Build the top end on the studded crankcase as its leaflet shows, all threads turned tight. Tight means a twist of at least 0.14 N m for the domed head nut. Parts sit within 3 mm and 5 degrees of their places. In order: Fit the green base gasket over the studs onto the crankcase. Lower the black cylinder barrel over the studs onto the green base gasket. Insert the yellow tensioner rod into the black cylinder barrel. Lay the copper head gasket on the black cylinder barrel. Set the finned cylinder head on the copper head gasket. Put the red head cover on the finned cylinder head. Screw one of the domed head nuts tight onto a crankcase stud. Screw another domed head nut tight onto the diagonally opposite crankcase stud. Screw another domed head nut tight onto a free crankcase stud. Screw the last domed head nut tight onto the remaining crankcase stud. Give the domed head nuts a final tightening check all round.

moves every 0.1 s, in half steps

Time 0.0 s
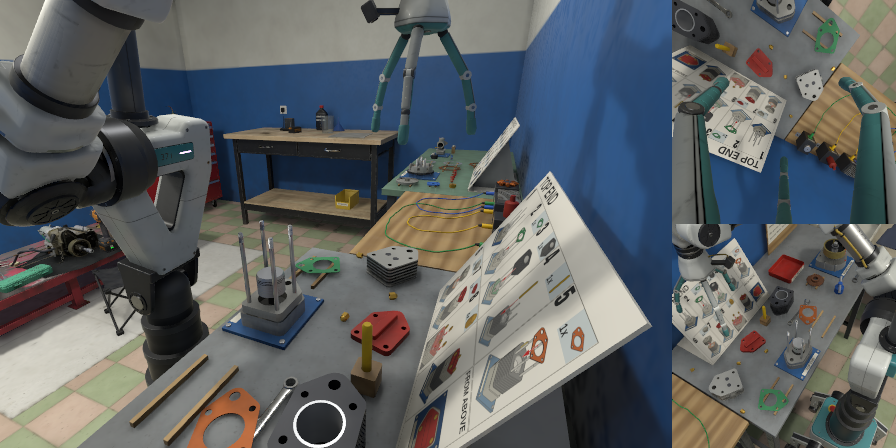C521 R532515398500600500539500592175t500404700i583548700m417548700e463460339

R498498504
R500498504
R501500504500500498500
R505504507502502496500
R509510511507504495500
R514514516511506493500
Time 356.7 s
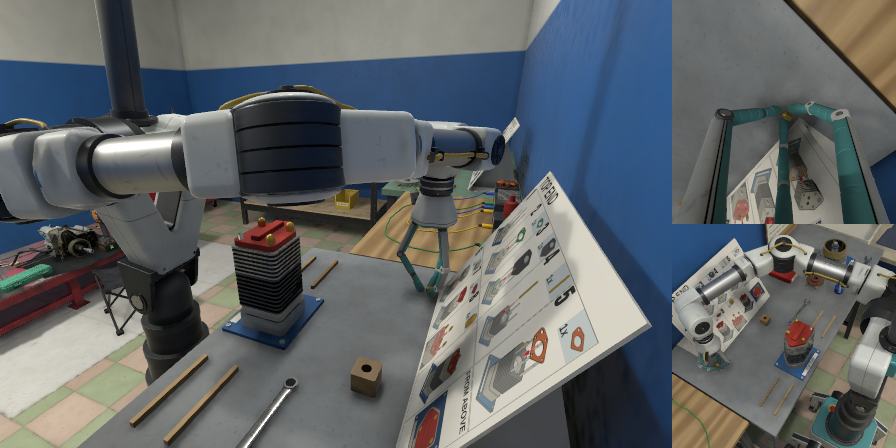C521 R544595404500600500596500472013t500489699i512506699m488506699e487512336

hold
hold
hold
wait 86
R500486504e500488504
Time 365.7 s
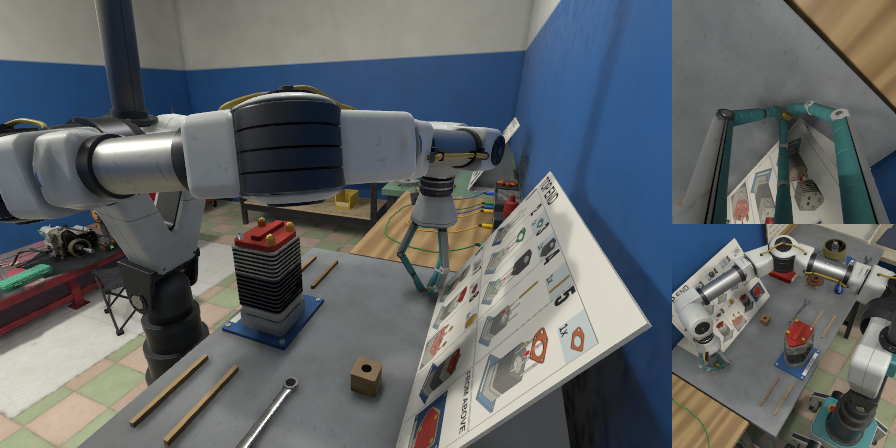C521 R544595404500600500596500472012t500489698i512505699m488506699e487512336

R498474504
R498464504
R494464503500502500500
R490470503502510502500
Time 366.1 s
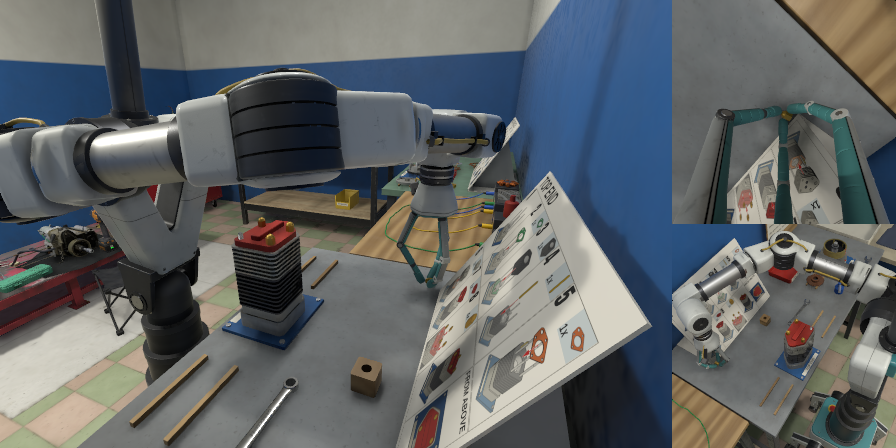C521 R544590404500600500596500472012t500489698i512505699m488505699e486508336

R485478504503522506500
R479484506504540513500
R475488505508556517500
R469492504510566517500
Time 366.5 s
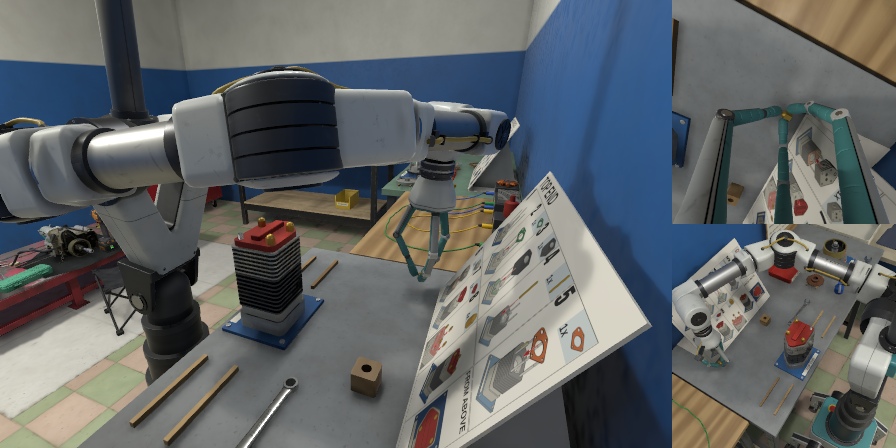C521 R539586405493600505584509447012t500489698i512505699m488505699e486508335

R463494504512570518500
R459494505514570516500
R459494505516570514500
R459494505519570512500
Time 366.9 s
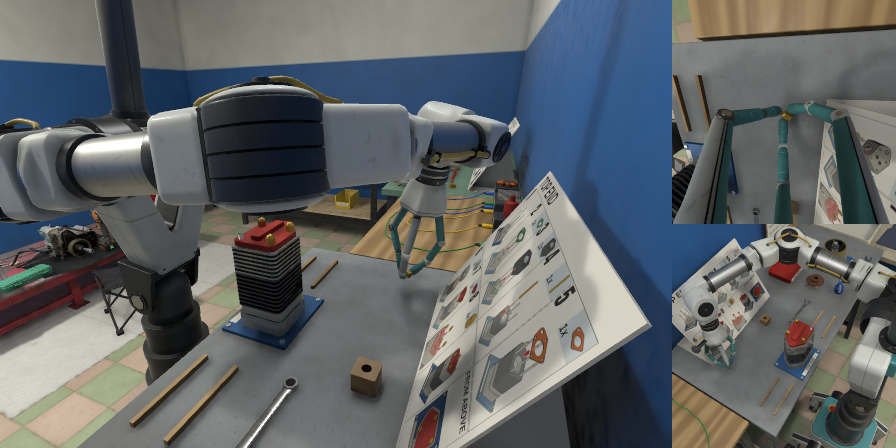C521 R532586406489598518552522417012t500489698i512505699m488505699e483511326

R459494505521570511500e467510427
R457494505521570507500e459510420
R457494505522570505500e455506422
R459498505524570503500
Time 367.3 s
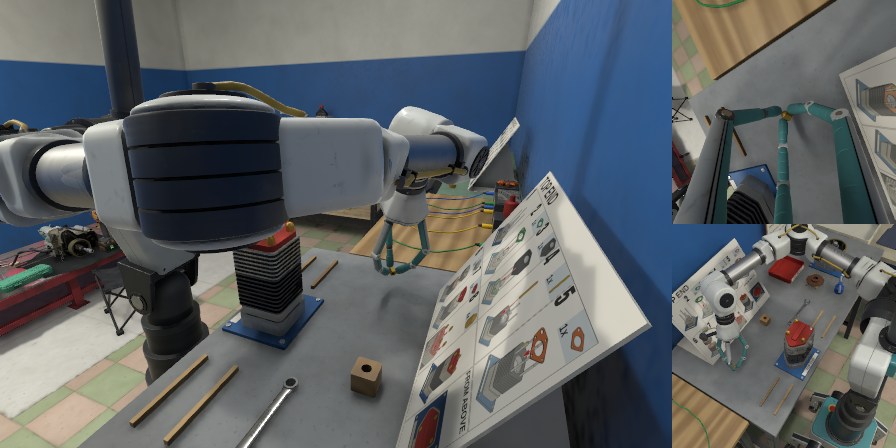C521 R525585408497594535511535407012t500489698i512505699m488505699e476512312

R466502502528564503500
R472512497542542501500
R479520491559520497500
R488530486569506492500
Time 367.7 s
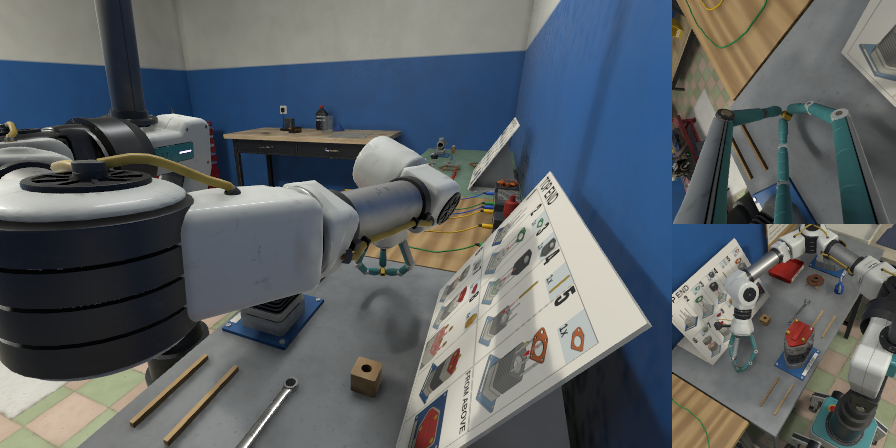C521 R521586409507583555490556418012t500489698i512505699m488505699e464522296

R492532485572500491500
R497532488568500490500
R499530490561500491500
R501528494543502493500
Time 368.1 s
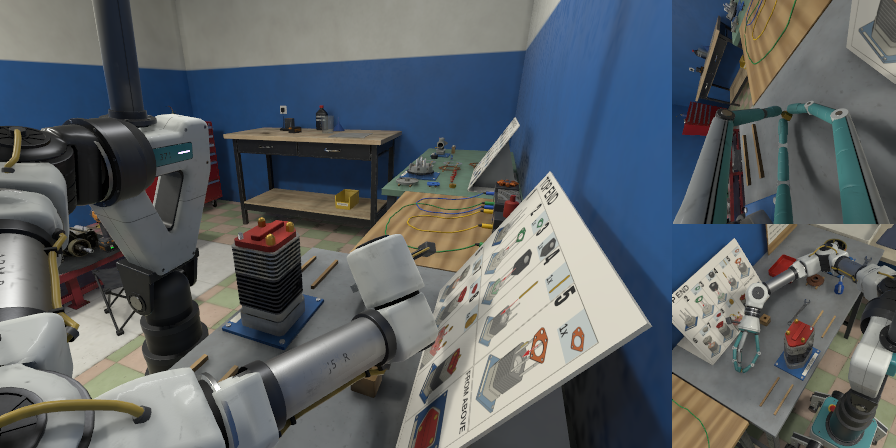C521 R521590407511549587494587452012t500489698i512505699m488505699e447552287

R498522498525502497500
R500518502
R500518502
hold
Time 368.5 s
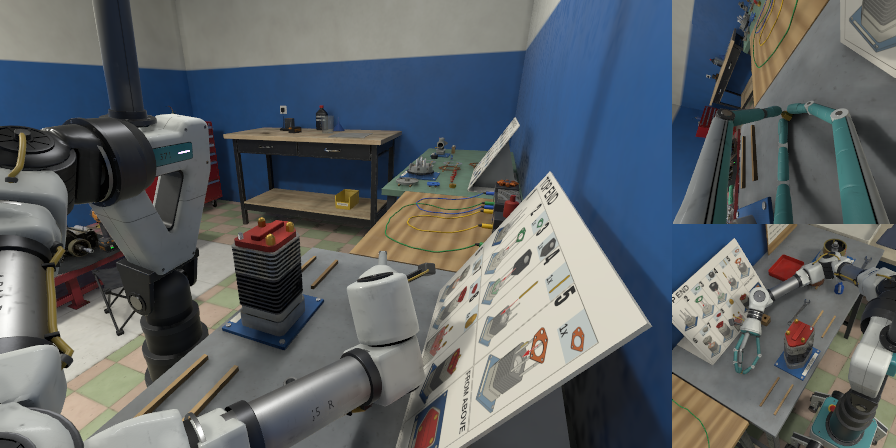C521 R521593407512542590494591458012t500489698i512505699m488505699e441562288

hold
hold
hold
Rt500498500i497500499m503500499
Rt500494501i501503500m499502500
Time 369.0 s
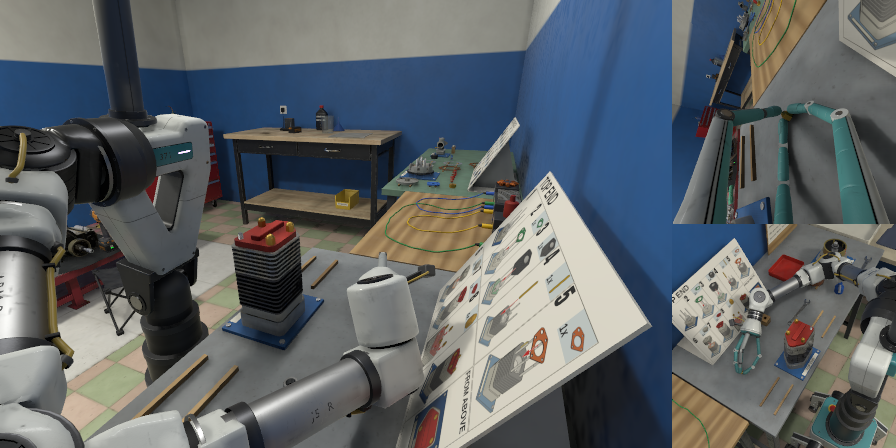C521 R521594407512542590494591458013t500488698i512505699m488506699e441562288

Rt500491501i505505501m495504501
Ri505505501m495504501
Ri505504501m495504501
hold
Rt500499500
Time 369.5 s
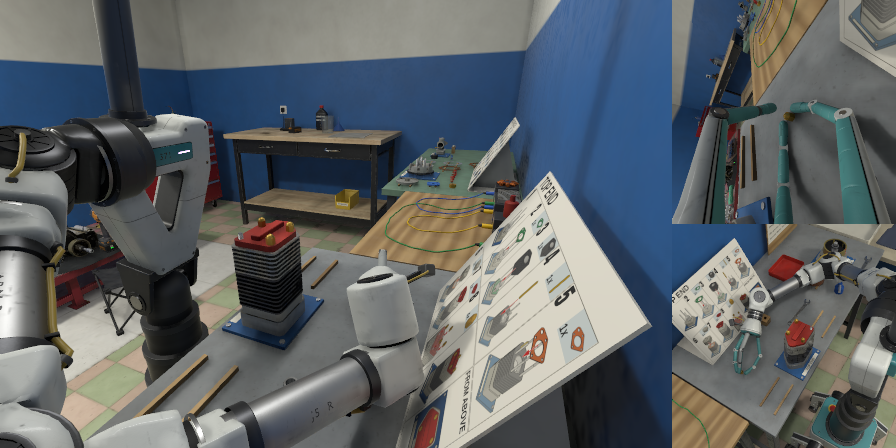C521 R521593407512542590494591458026t500480699i517509699m483509699e441562288

Ri503504500m497504500
hold
Ri503504501
R498498502i503504501m497504501
R498496504498500500500
R499492506486498502500i502504501e521460494
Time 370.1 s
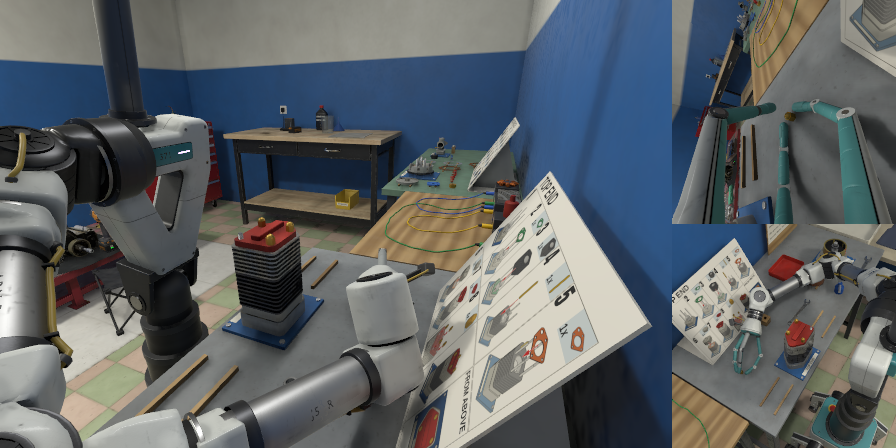C521 R521593407512543589494590457029t500479699i519510699m481510699e441562287

R501488510467498504500
R500482514451498506500i501503501m499503501
R500480516441500507500i500501500m501500500
R500480516437500508500i498498500m502498500
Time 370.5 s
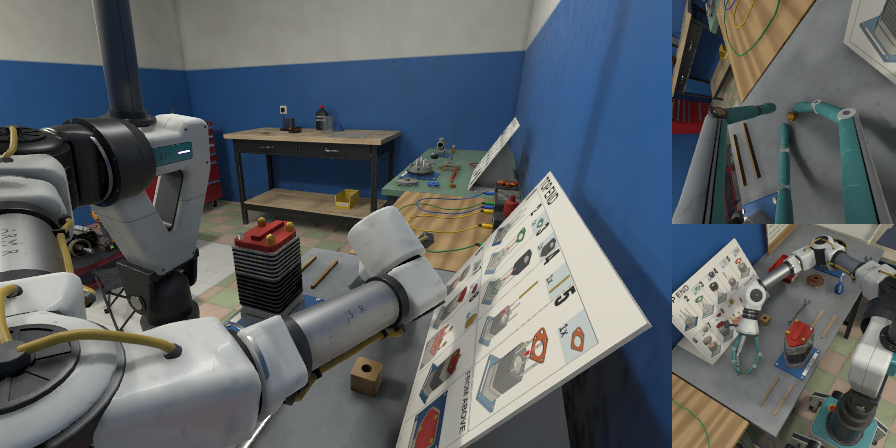C521 R521592408510564576492577437032t500479699i520513700m480513700e453543288

R502484514435500508500
R503490512435500508500
R501496512435502508500
R501500512435502508500i500499500e575382610
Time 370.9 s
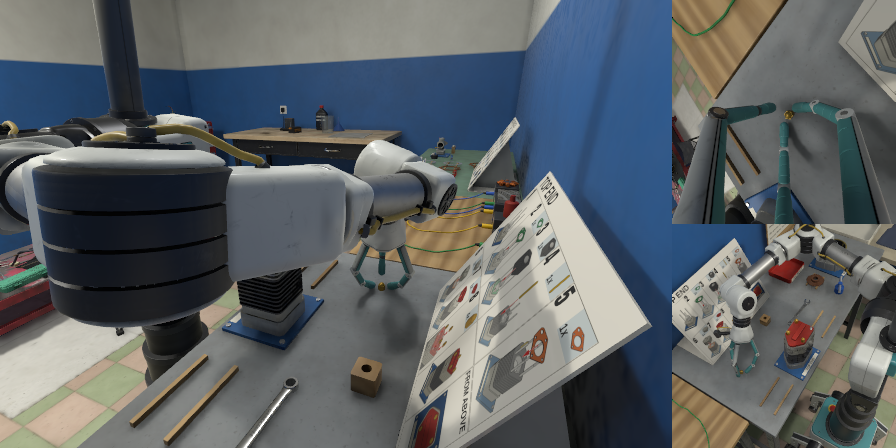C521 R521592408505591540488540409029t500479699i518511700m482511700e469518301

R501504510435500508500
R501506510439500509500
R499506510447500508500
R499504506463500504500
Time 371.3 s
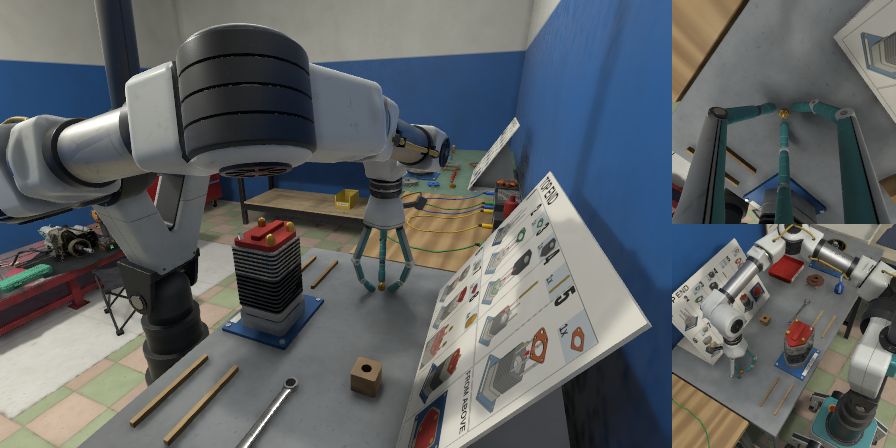C521 R521594407500600505487505401029t500479699i518510700m482511700e481502324

hold
R498498500494500499500
hold
hold
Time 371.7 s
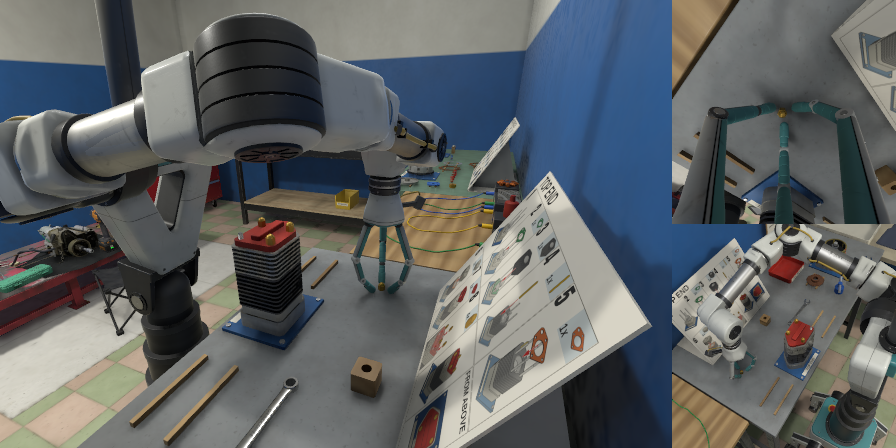C521 R521594406500600500487500401028t500479699i518510700m482511700e482500329

hold
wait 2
R499498506t500502500i498499500m502499500
R499500508t500505500i495497500m505497500
hold
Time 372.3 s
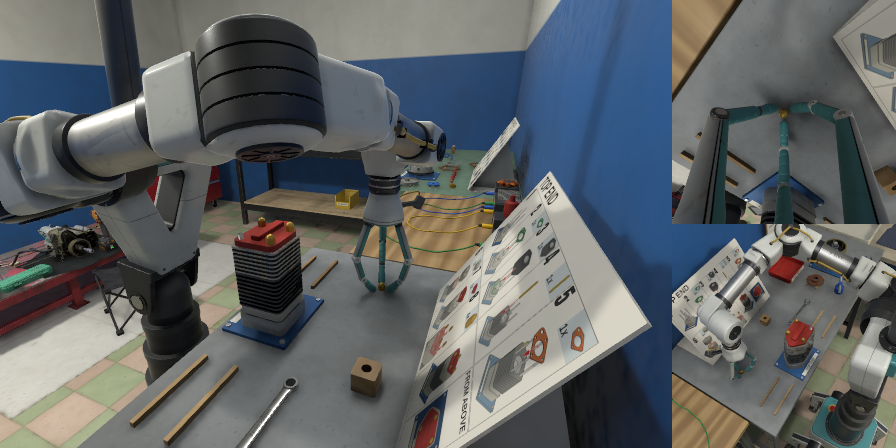C521 R521595407500600500487500401022t500483699i515508700m485509700e482500330

Rt500505500i495497500m505497500
Rt500505500i495497500m505497500
Rt500505500i495497500m505497500
Rt500505500i496498500m504497500
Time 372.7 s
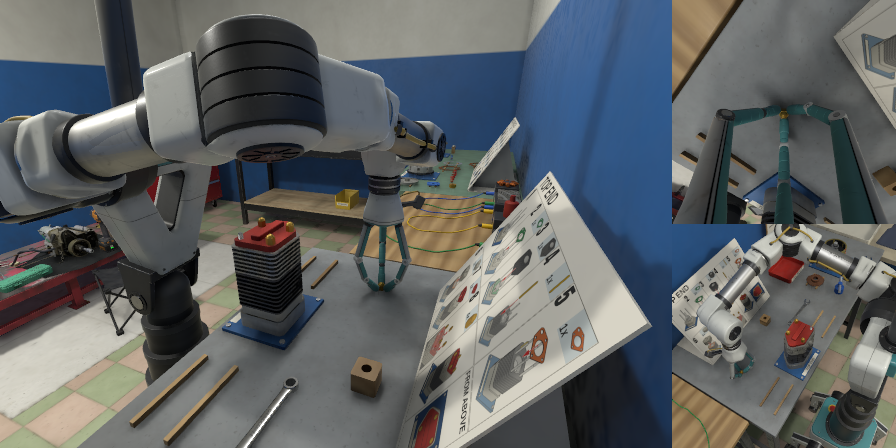C521 R521594407500600500487500401011t500488700i510506700m490506700e483500330

Rt500502499i496498498m504497498
Rt500506497i491495496m509495496
R500496502t500507497i489494495m511494495
R498484504
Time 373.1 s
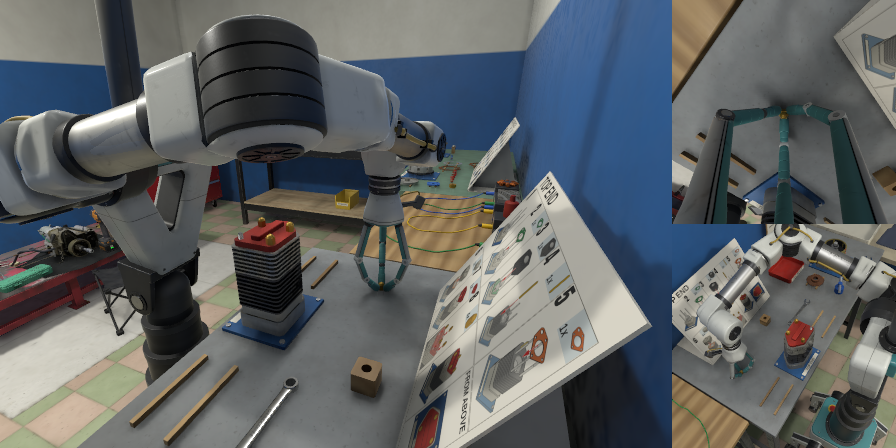C521 R521594407500600500487500401009t500489699i509505699m491506699e483500330

R498468504
R496458501m509494496
R494454499500496500500
R488450497500482502500
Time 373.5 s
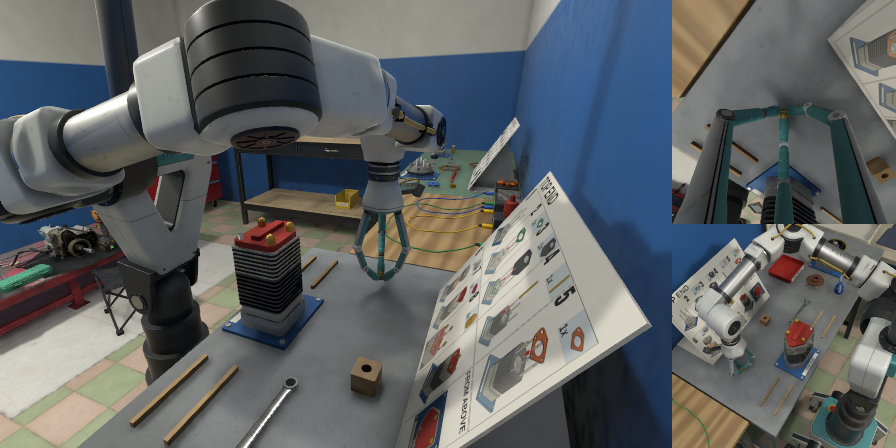C521 R520587407500600500488500401008t500489699i509505699m491505699e481497329

R479442493500462502500
R467428488498440500500
R456414483500424500500e472466466
R450404480500416500500
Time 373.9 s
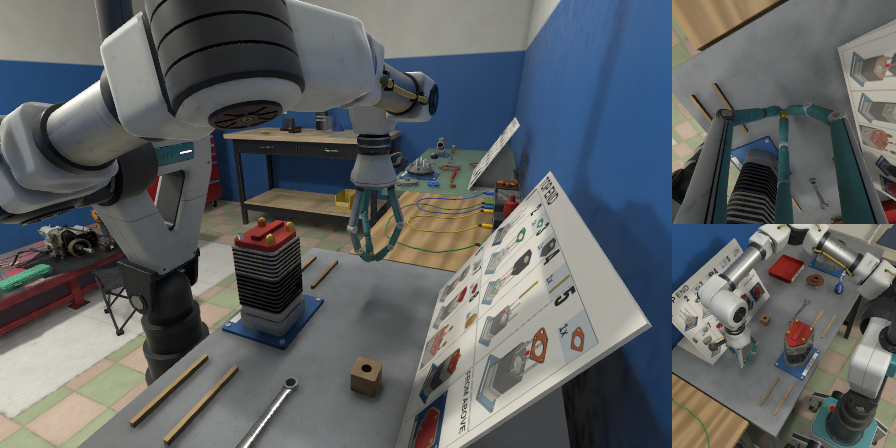C521 R514574404500600500527500404008t500489699i509505699m491505699e478492325

R448400478500414502500
R446404479498414502500
R444408477498414502500
R440410477500414500500
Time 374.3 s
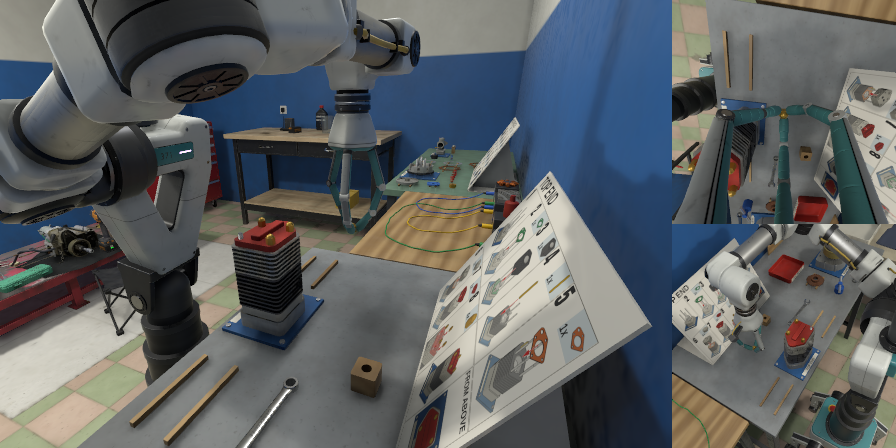C521 R506558400500600500568500427008t500489699i509505699m491505699e472486318

R437414474500414500500e466482462
R429426469500414502500e467488460
R420442466498414502500e467498456
R412466463498414502500e468512448
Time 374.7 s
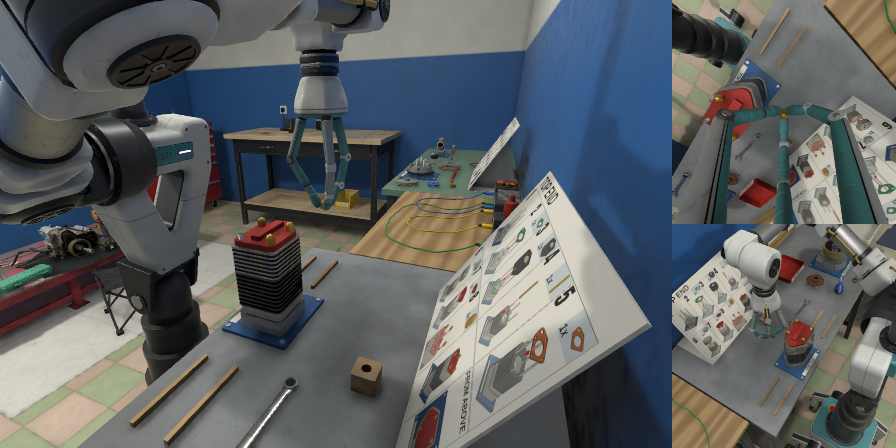C521 R491544394501600500598500480008t500489699i509505699m491505699e466483311

R404484458498412502500
R400494458500412502500i491494496m510495496
R399498455500412502500
R399500455498414502500e466532447
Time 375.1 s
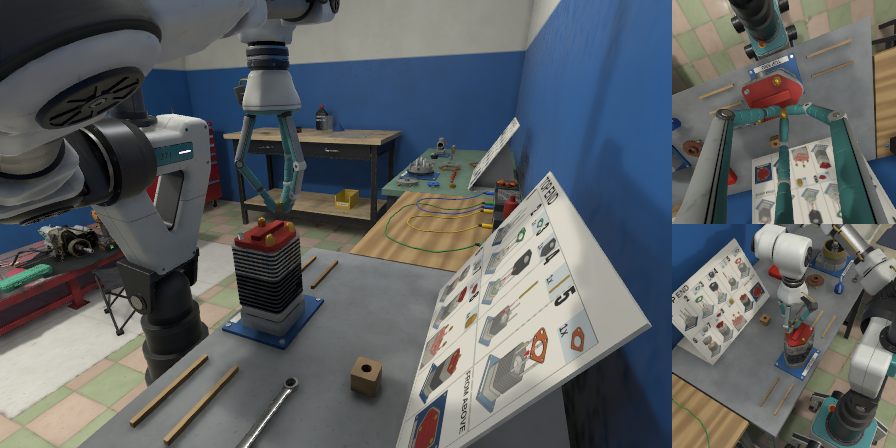C521 R473543385501600501594499535008t500489699i509504699m491506699e460488301

R402500458498418502500
R421504468498436502500
R446508481500456502500
R473508493500476502500
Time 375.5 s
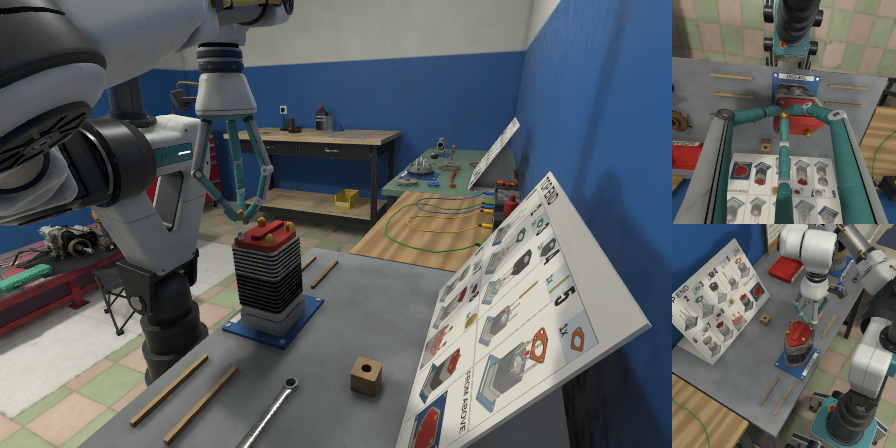C521 R460544379501600500574499567008t500489699i509504699m491506699e455493294

hold
hold
hold
hold
hold
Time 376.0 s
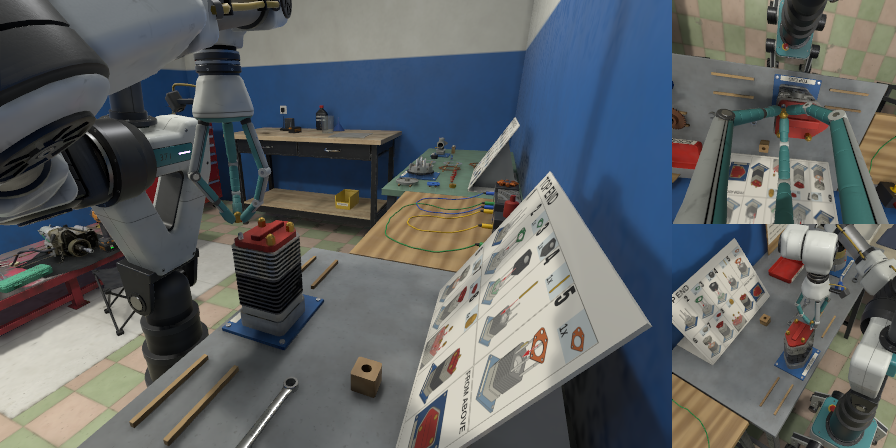C521 R459544379500600500572500569008t500489699i509504699m491506699e456494294

hold
R500508502i490495496
R500518502
R500522502
R500518504
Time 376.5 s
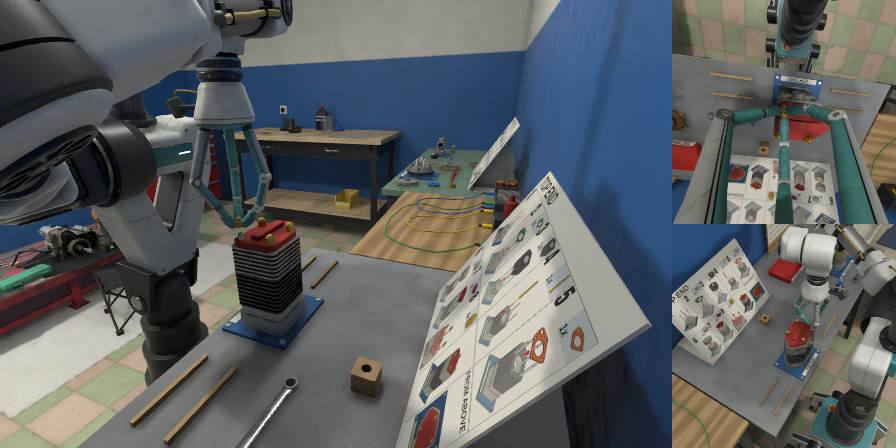C521 R459547379500600500572500569008t500489699i509505699m491506699e456496293

R500514504
R498512504
R498512502e493506493
R500510502
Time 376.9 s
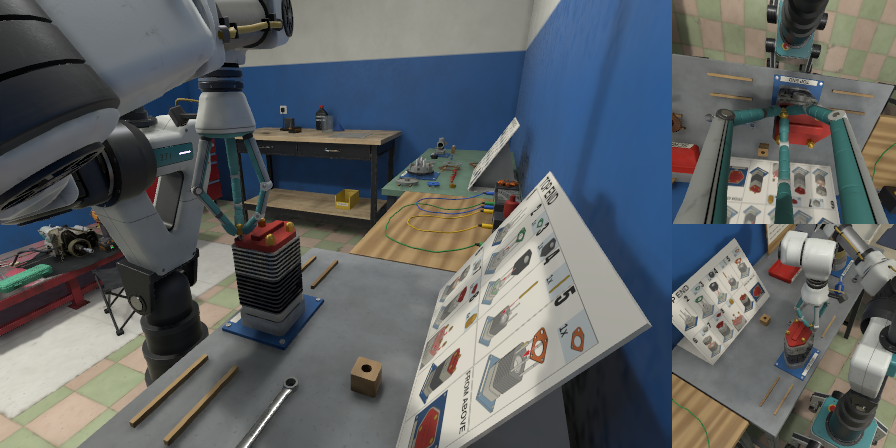C521 R459550379500600500572500569008t500489699i509505699m491506699e456497293

R500506504
hold
hold
R500500502500528500500t500509497i487494495m510493496
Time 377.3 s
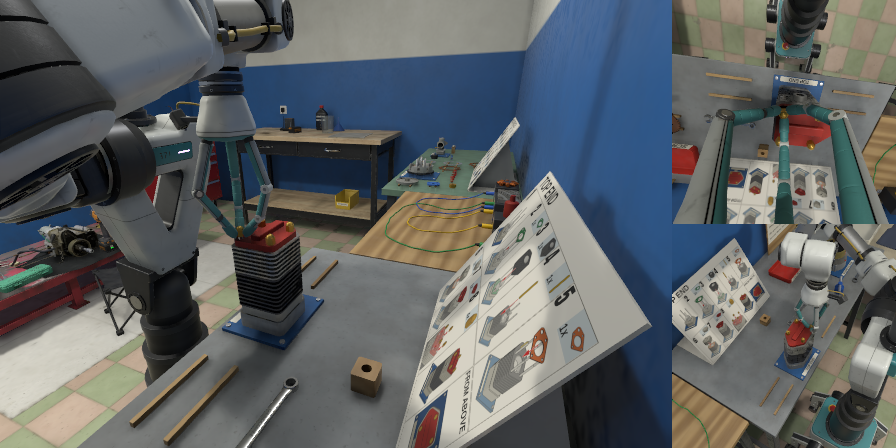C521 R459551379500600500572500569008t500489699i509504699m491506699e456497293

R500500502500560500500t500512495i483492493m514491493
R500500502498594500500m515490493e471466488
R500500502498616500500
R500500502500628500500t500512496i482492493e455450488
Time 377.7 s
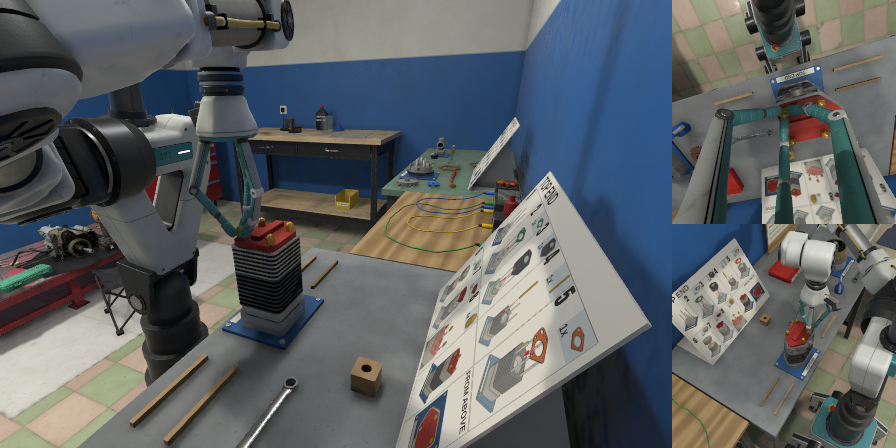C521 R459551379500600500597500525008t500489698i509504699m492505699e453492292

R498500502500632498500
R498500502500634498500
R500500504500634500500e458454495
R500500504500634500500
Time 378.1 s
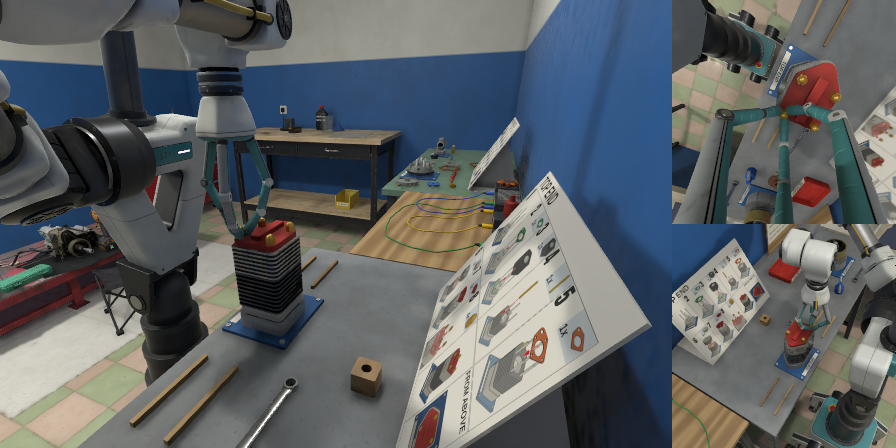C521 R459551379500600500583500445008t500489698i509504699m491505699e446482292

R500498504500634500500e456452499
R500500504500632500500
R500500502500632500500e455456503
R498500502500634498500
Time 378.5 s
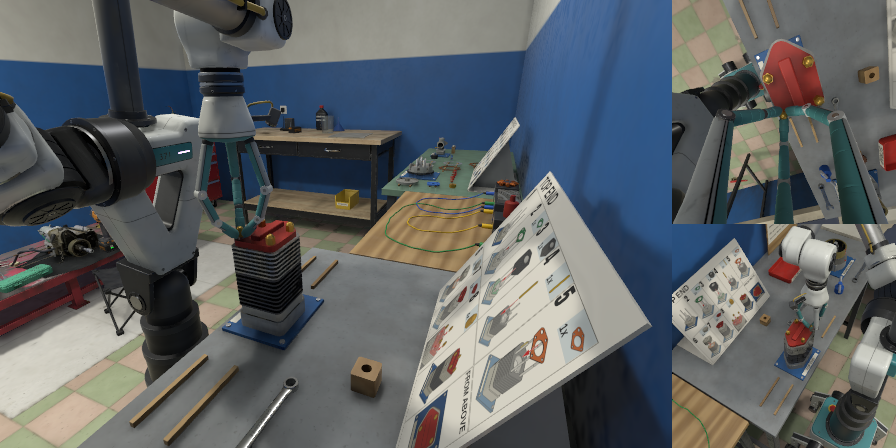C521 R459551379500600500525500403005t500491698i507504699m492505698e439473293

R498498504500634498500e452452510
R498498504500634500500
R500498504500634500500e456454515
R500500504500634500500
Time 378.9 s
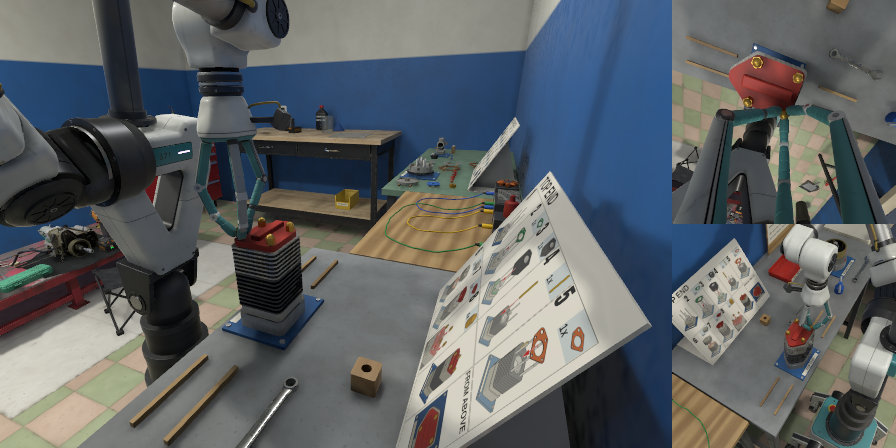C521 R459551379500600500435500424007t500490698i508505699m491506699e431464296

R500500504500632500500e453452520
R500500504500632500500e460462517
R500498504498634500500e475478507
R500500504498634500500i483490492e488492501
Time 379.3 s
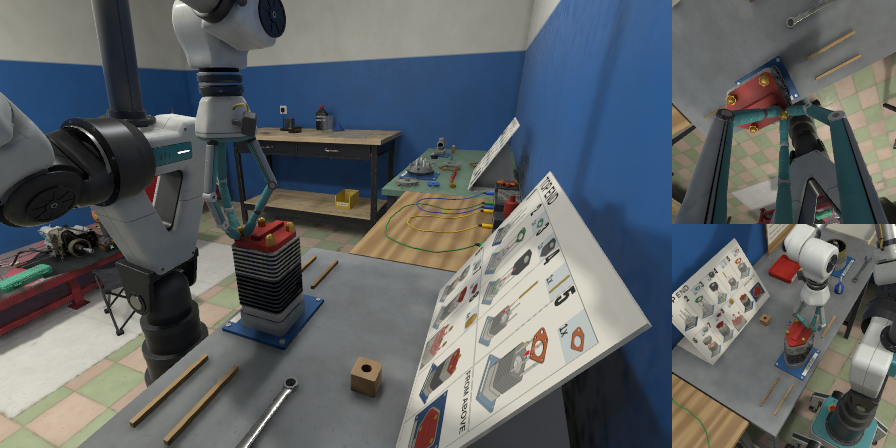C521 R459551379500600500401500487007t500490698i509505699m491506699e425457300

R500500502500634500500e495502495
R500500504500634500500e497506492
R500500502500632500500e495504493
R500500502500620500500e497506496
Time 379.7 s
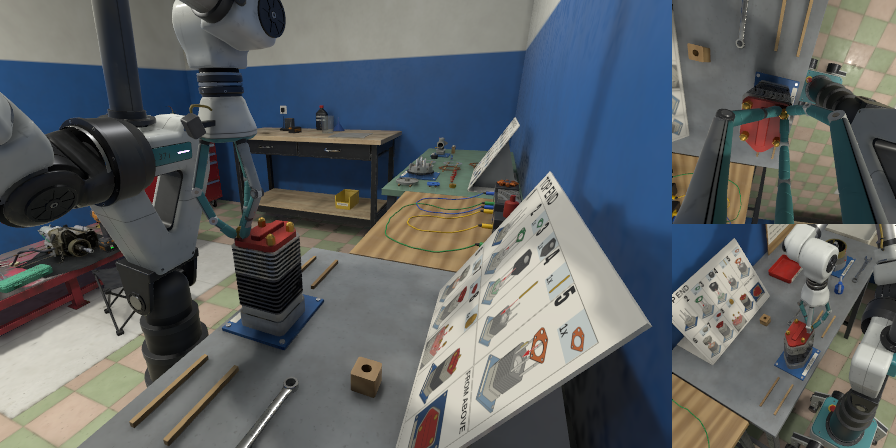C521 R459551379500600500432500573007t500490698i509505699m491506699e424456300

R500498504498600500500e497504494
R500498504498564500500
R502500502500530500500
hold
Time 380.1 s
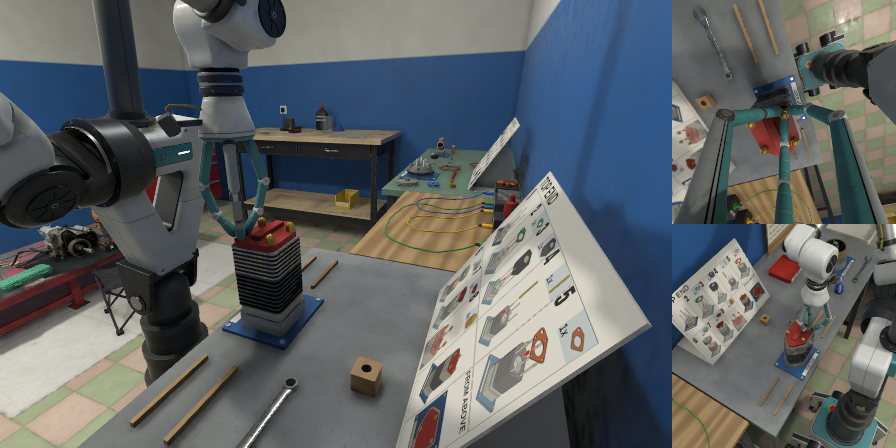C521 R459551379500600500472500596007t500490698i509505699m491506699e424456301

hold
hold
R500494504500472500500t500505498i491495496m508494497
R500488504500442500500t500499500i499500500m500499500
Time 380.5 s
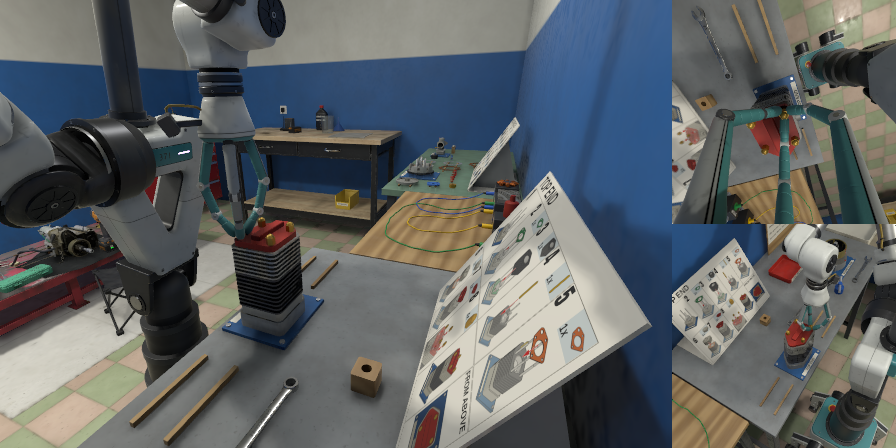C521 R459551379500600500468500595008t500490698i509505699m491506699e424457300

R500486502500410500500i501500500m499501500
R500484502498388500500t500499500i502500500m499502500
R500490502498376500500t500499500e536548472
R500496504500372500500e535548476
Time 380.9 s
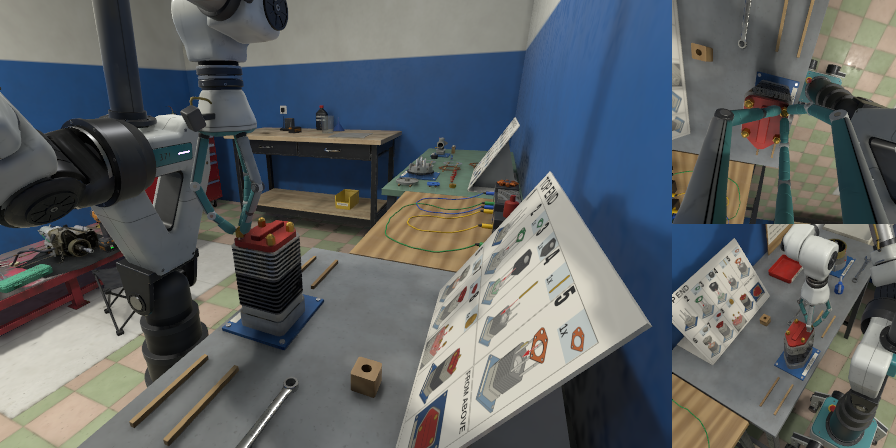C521 R459549379500600500418500557012t500488698i511506699m489507699e431464296

R498498504500372500500t500500499
R498498504500372500500t500499500i502502500m498500500
R498498504500372500500t500498501
R500498502500372500500e534552486
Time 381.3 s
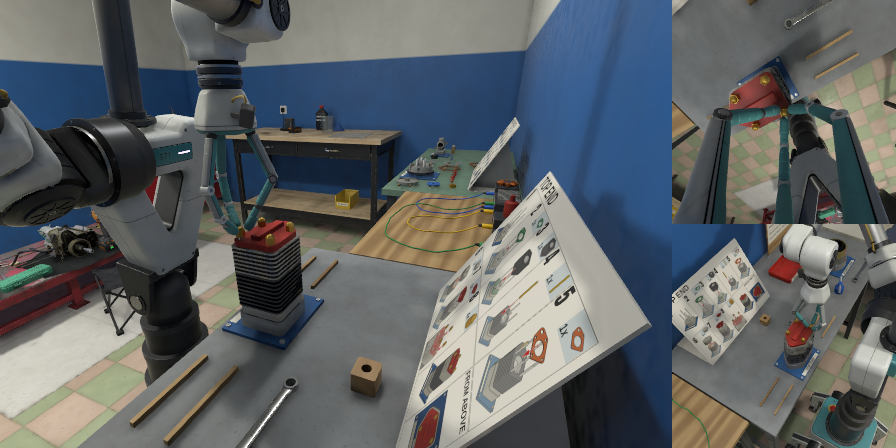C521 R459549379500600500402500479015t500487698i513507699m488507699e438473293

R500498502500372500500t500498501
R500498504500372500500m499500500
R498498504500372500500e533554490
R500500502500372500500
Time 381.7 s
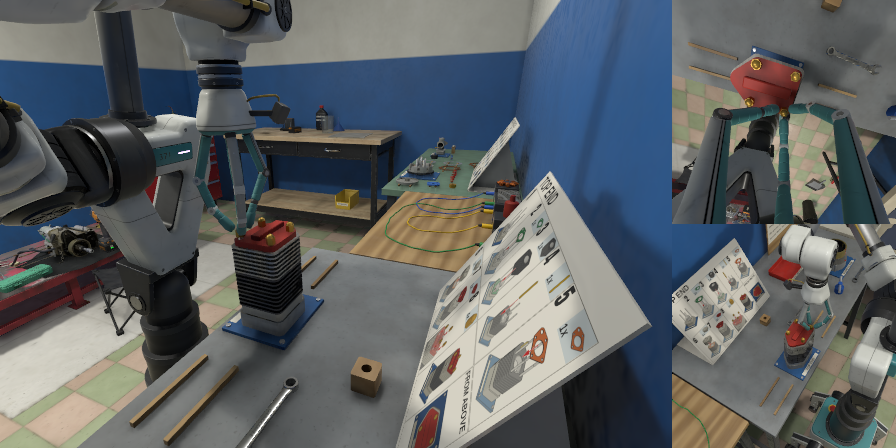C521 R459549379500600500448500415017t500485699i513507699m487507699e445482292

R498498502500372500500e529552493
R498498504500372500500
R500498504500370500500e530550502
R500500504498370500500
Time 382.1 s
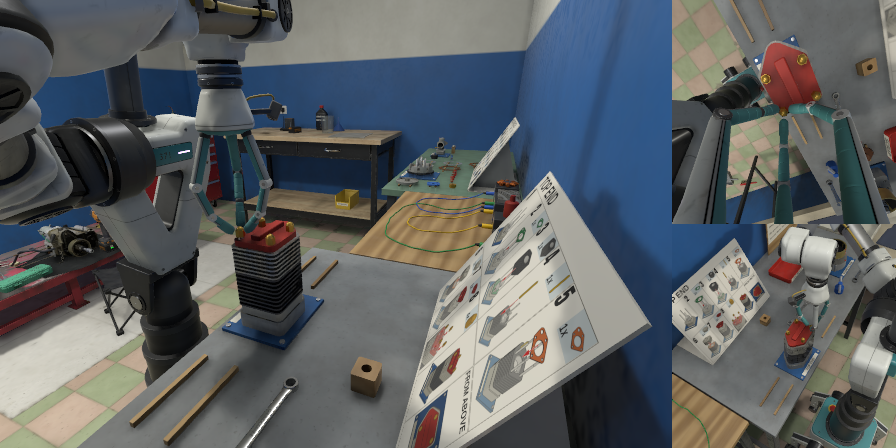C521 R459548379500600500526500404017t500485699i513507699m487507699e452491292

R500502502498372500500
R498506504500374500500e512532497
R498510504500386500500
R498510504500404500500e499514494
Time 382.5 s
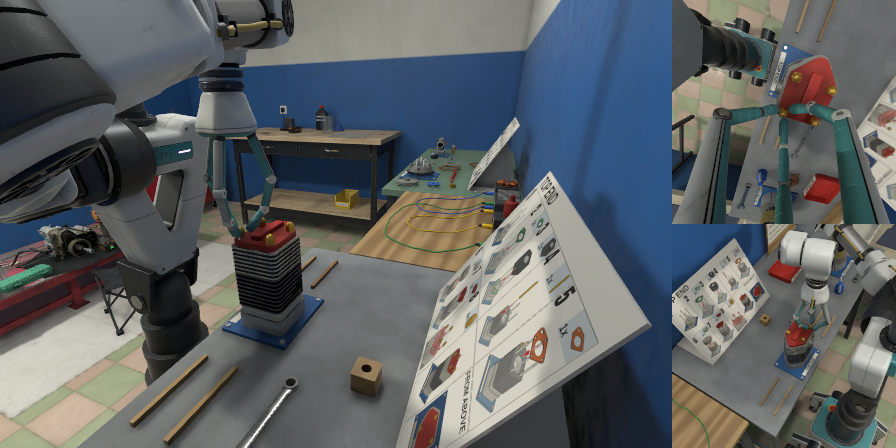C521 R459549379500600500582500443017t500485699i513507699m487507699e456497293

R498506502500438500500e497512494
R500502502
R500498502500492500500
hold
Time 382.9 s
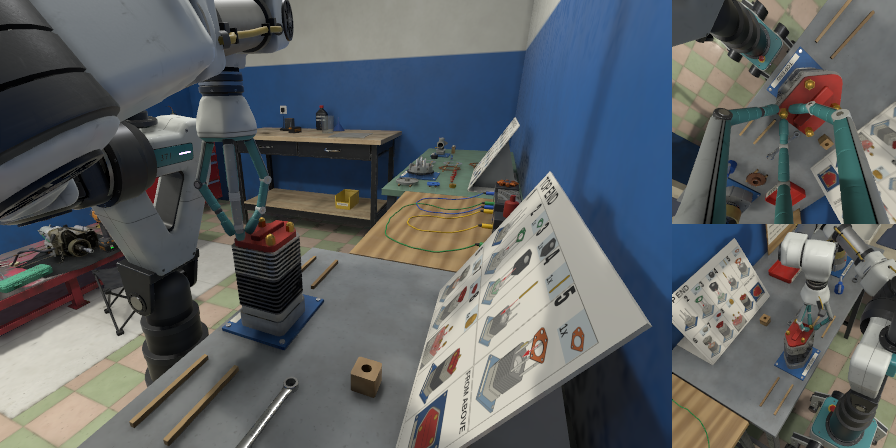C521 R459551379500600500597500476017t500485699i513507699m487507699e456498293

hold
R500498504500504500500t500502500i498499500m502499500
R498498504500512500500t500505500i496498500m504498500
R498498504500534500500i496498500
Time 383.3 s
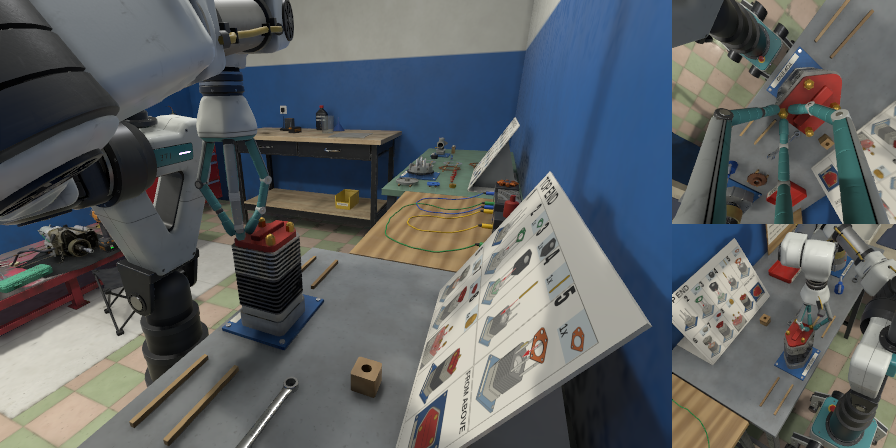C521 R459551379500600500596500473014t500487699i512507699m488506699e456498293

R498498502500558500500t500501500i499500500m501500500e477480487
R500498502498588500500t500504498i494497497m506496497
R500500504498610500500t500510496i487493495m512493495e467458490
R500500504500622500500t500509496i488494495m510494495
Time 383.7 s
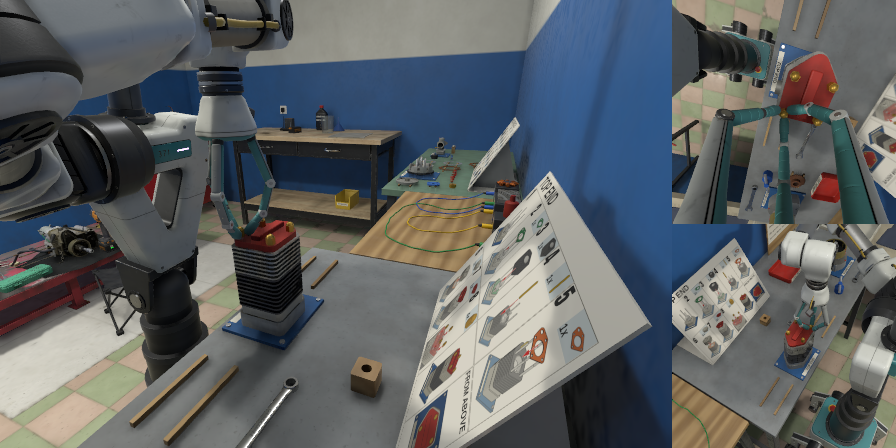C521 R459551379500600500579500438010t500488699i510506699m491506699e453492292

R500498502500626498500m510494496e457454489
R500498502500628498500i491495496
R498498504500628500500t500507498m509495497e458454497
R500498504500628500500t500508497i490495496m510494496
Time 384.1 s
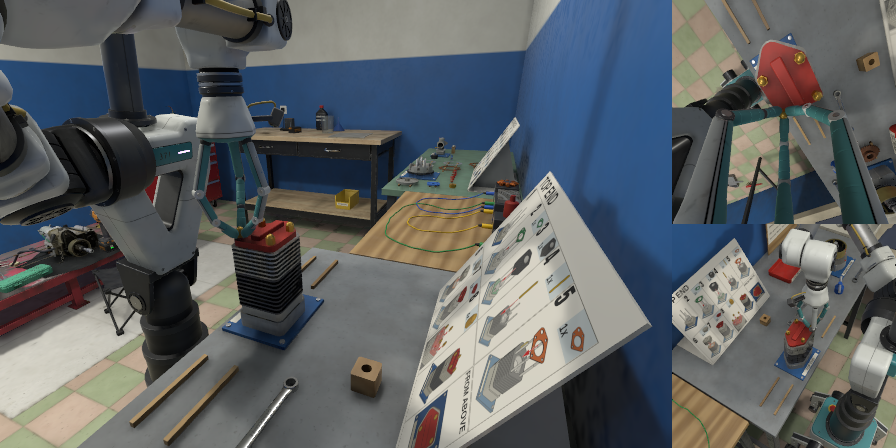C521 R459551379500600500511500401005t500490698i507504698m492505698e446483292

R500498504500628500500t500506498i491496496m508494496e460456499
R500498504500628498500i492496497m508494496
R500498504500626498500i491495497m509493496e456456501
R500498502500626500500t500507498i489494496m511492496
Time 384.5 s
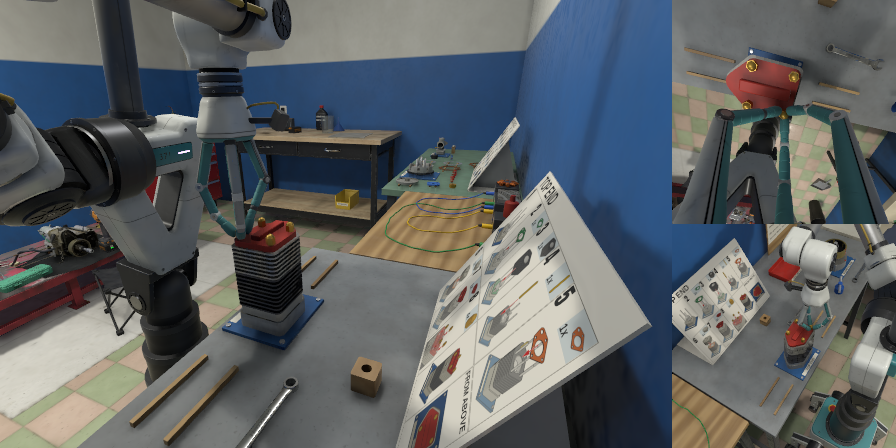C521 R459551379500600500435500424008t500490698i509505698m491506698e440474293

R500498504500628500500e457456507
R500498504500628500500
R500498504500628500500e456454513
R500498502500626500500t500509497i486493494m512490494
